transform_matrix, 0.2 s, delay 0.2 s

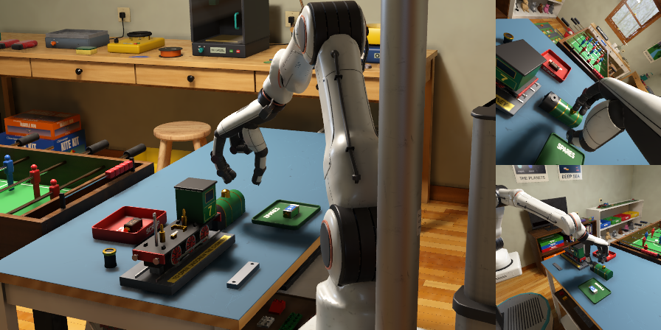R 600 -452 896, 2 -13 -99, 99 14 0, 48, tips 21 32 177, 33 101 178, 9 101 178, -14 57 94, -31 55 84. Base. Camera -428 1000 1482, 55 -78 -30, -83 -56 -3
matrix: -0.135 0.991 0.022 0.600 0.982 0.137 -0.133 -0.452 -0.135 0.004 -0.991 0.896; gripper: 0.048; thumb: 0.021 0.032 0.177; index: 0.033 0.101 0.178; middle: 0.009 0.101 0.178; ring: -0.014 0.057 0.094; little: -0.031 0.055 0.084
base: 0.000 0.000 0.000

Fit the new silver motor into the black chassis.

matrix: -0.106 0.994 0.010 0.524 0.985 0.106 -0.139 -0.523 -0.139 -0.005 -0.990 0.862; index: 0.033 0.100 0.178; little: -0.030 0.055 0.084
